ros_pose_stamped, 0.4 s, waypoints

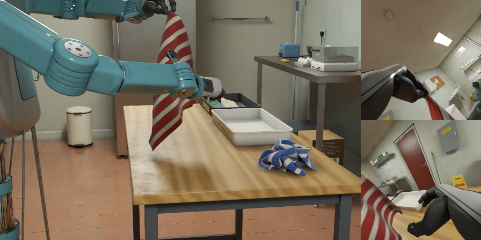R 590 -11 206, -12 90 -42, 99 14 0, 56, tips 15 11 124, 21 82 125, 4 82 125. L 521 152 436, 42 -78 -47, -23 41 -88, 0, tips 10 -45 123, 20 -42 123, 4 -54 127. Base. Camera 372 -1407 437, 11 97 -21, 99 -12 -1
right_pose: {position: {x: 0.5902, y: -0.0109, z: 0.2064}, orientation: {x: -0.555, y: -0.634, z: -0.353, w: 0.407}}
right_gripper: {position: 0.0563}
right_thumb: {thumb_x: 0.0151, thumb_y: 0.0111, thumb_z: 0.1242}
right_index: {index_x: 0.0212, index_y: 0.0825, index_z: 0.1252}
right_middle: {middle_x: 0.0042, middle_y: 0.0825, middle_z: 0.1255}
left_pose: {position: {x: 0.5211, y: 0.1524, z: 0.4362}, orientation: {x: -0.213, y: 0.830, z: -0.500, w: 0.128}}
left_gripper: {position: 0.0000}
left_thumb: {thumb_x: 0.0100, thumb_y: -0.0455, thumb_z: 0.1230}
left_index: {index_x: 0.0202, index_y: -0.0419, index_z: 0.1225}
left_middle: {middle_x: 0.0039, middle_y: -0.0542, middle_z: 0.1273}
base: {forward: 0.0000, left: 0.0000, turn_left: 0.000}

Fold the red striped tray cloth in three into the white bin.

right_pose: {position: {x: 0.5903, y: -0.0110, z: 0.2065}, orientation: {x: -0.555, y: -0.634, z: -0.353, w: 0.406}}
right_thumb: {thumb_x: 0.0150, thumb_y: 0.0113, thumb_z: 0.1242}
right_index: {index_x: 0.0212, index_y: 0.0828, index_z: 0.1251}
right_middle: {middle_x: 0.0041, middle_y: 0.0819, middle_z: 0.1255}
left_pose: {position: {x: 0.5210, y: 0.1525, z: 0.4362}, orientation: {x: -0.213, y: 0.830, z: -0.500, w: 0.128}}
left_thumb: {thumb_x: 0.0186, thumb_y: -0.0701, thumb_z: 0.1111}
left_index: {index_x: 0.0189, index_y: -0.0301, index_z: 0.1163}
left_middle: {middle_x: 0.0048, middle_y: -0.0416, middle_z: 0.1203}
base: {forward: 0.0000, left: 0.0003, turn_left: 0.000}
